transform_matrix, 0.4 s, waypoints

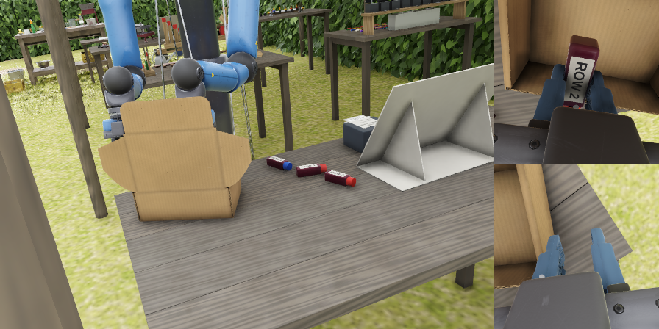R 491 -123 116, 31 1 -95, 2 -100 0, 31. L 498 81 120, -1 1 -100, -1 -100 -1, 26. Base. Camera 1539 328 536, -91 -11 -39, -8 99 -11
right matrix: 0.951 0.016 0.308 0.491 0.015 -1.000 0.006 -0.123 0.308 -0.001 -0.951 0.116; gripper: 0.031
left matrix: 1.000 -0.008 -0.005 0.498 -0.008 -1.000 0.007 0.081 -0.005 -0.007 -1.000 0.120; gripper: 0.026
base: 0.000 0.000 0.000

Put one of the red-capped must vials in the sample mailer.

right matrix: 0.951 0.016 0.308 0.491 0.015 -1.000 0.007 -0.123 0.308 -0.002 -0.951 0.116
left matrix: 1.000 -0.013 0.000 0.522 -0.013 -1.000 0.001 0.044 0.000 -0.001 -1.000 0.121; gripper: 0.023
